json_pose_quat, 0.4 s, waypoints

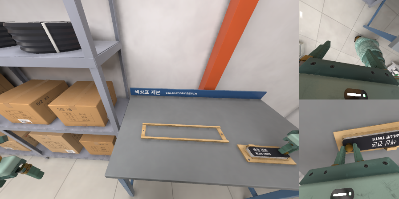R 227 -741 52, -1 0 -100, 18 98 0, 24. L 327 417 127, 0 0 -100, 0 -100 0, 110. Base. Head -11 39. Camera 140 -17 574, 76 -15 -63, -20 -98 0
{"right": {"position": [0.227, -0.741, 0.052], "rotation": [0.004, -0.088, -0.996, -0.001], "gripper": 0.024}, "left": {"position": [0.327, 0.417, 0.127], "rotation": [0.000, -1.000, 0.000, 0.000], "gripper": 0.110}, "base": [0.000, 0.000, 0.000], "head": [-0.200, 0.681]}

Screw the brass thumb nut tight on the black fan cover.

{"right": {"position": [0.227, -0.740, 0.051], "rotation": [0.002, -0.489, -0.872, -0.001], "gripper": 0.021}, "left": {"position": [0.328, 0.418, 0.126]}}
